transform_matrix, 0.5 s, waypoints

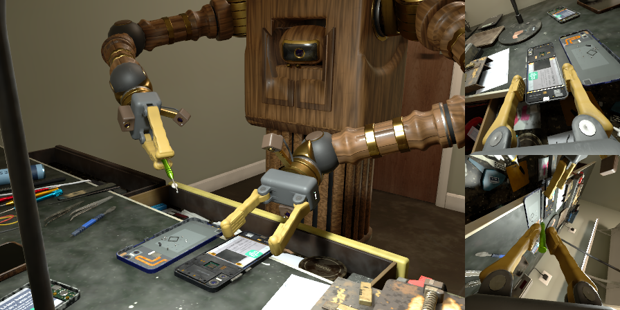R 547 19 98, 29 81 -52, 18 48 86, 8. L 546 212 21, 93 5 -37, 6 -100 -1, 69. Camera 989 571 296, -72 -64 -27, -67 74 0
right matrix: -0.938 0.185 0.293 0.547 0.346 0.481 0.806 0.019 0.008 0.857 -0.515 0.098; gripper: 0.008
left matrix: 0.369 0.056 0.928 0.546 0.016 -0.998 0.054 0.212 0.929 -0.005 -0.369 0.021; gripper: 0.069

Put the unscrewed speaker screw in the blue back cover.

right matrix: -0.941 0.167 0.296 0.549 0.340 0.463 0.819 0.018 0.000 0.870 -0.492 0.095; gripper: 0.000
left matrix: 0.372 0.056 0.927 0.588 0.015 -0.998 0.054 0.215 0.928 -0.006 -0.372 0.019; gripper: 0.068
